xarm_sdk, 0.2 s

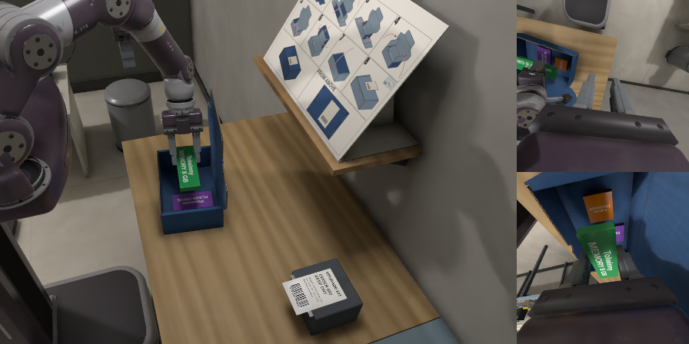R 402 -26 126, -6 -36 -93, 99 -13 -1, 48. L 314 190 303, 0 0 -100, -1 100 0, 30. Base. Camera 271 -818 846, 28 66 -69, 94 -34 5
right.set_servo_cartesian([402.0, -25.7, 126.2, -179.2, 21.2, 83.0])
right.set_gripper_position(435)
left.set_servo_cartesian([314.5, 189.9, 302.9, -180.0, -0.2, -179.7])
left.set_gripper_position(269)
base.move(0.0, 0.0, 0.0)

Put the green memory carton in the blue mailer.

right.set_servo_cartesian([403.7, -19.8, 110.3, -180.3, 21.5, 81.1])
right.set_gripper_position(361)
left.set_servo_cartesian([314.3, 189.6, 303.0, -179.9, -0.3, -179.7])
base.move(0.0, 0.2, 0.0)
